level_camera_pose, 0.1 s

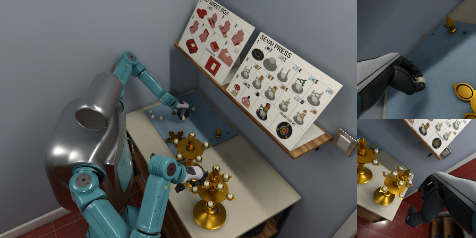R 39 929 584, 0 100 0, 92 0 40, 31, tips 16 15 107, 16 78 107, 6 43 74. L 20 1280 1295, 0 100 1, -84 1 -54, 14, tips 16 -32 124, 24 -61 126, 6 -61 125. Base. Camera 1347, 0 71 71, 100 1 0
R510732396500600500592500540031t500500500i500500500m500500500 L505820574500600501416501446014t500500500i500500500m500500500 B500500500

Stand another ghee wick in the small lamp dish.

R510732396500600500592500540030 L503820561500600500413499450000t501492498i500504499m500504498
